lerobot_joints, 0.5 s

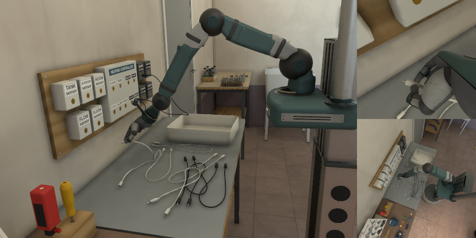R joints -10 55 95 -11 80, 715 146 144, 34 66 -67, 62 -69 -36, 1, tips 18 34 106, 19 56 108, 7 45 63. Torso joints 757. Base. Camera 173 1135 566, 28 -92 -28, -96 -28 -5
{"j1.pos": -9.5, "j2.pos": 55.1, "j3.pos": 94.7, "j4.pos": -11.0, "j5.pos": 80.1, "grip.pos": 1, "thumb_x.pos": 17.9, "thumb_y.pos": 34.3, "thumb_z.pos": 106.2, "index_x.pos": 18.6, "index_y.pos": 55.5, "index_z.pos": 107.9, "middle_x.pos": 6.6, "middle_y.pos": 44.5, "middle_z.pos": 63.0, "t1.pos": 756.9, "forward.pos": 0.0, "left.pos": 0.0, "turn_left.pos": 0.0}

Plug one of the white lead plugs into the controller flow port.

{"j1.pos": -2.0, "j2.pos": 41.1, "j3.pos": 103.9, "j4.pos": 0.3, "j5.pos": 106.7, "grip.pos": 0, "thumb_x.pos": 18.7, "thumb_y.pos": 41.3, "thumb_z.pos": 103.0, "index_x.pos": 19.9, "index_y.pos": 48.9, "index_z.pos": 104.5, "middle_x.pos": 6.6, "middle_y.pos": 44.6, "middle_z.pos": 63.0, "t1.pos": 756.9, "forward.pos": 0.0, "left.pos": 0.0, "turn_left.pos": 0.0}
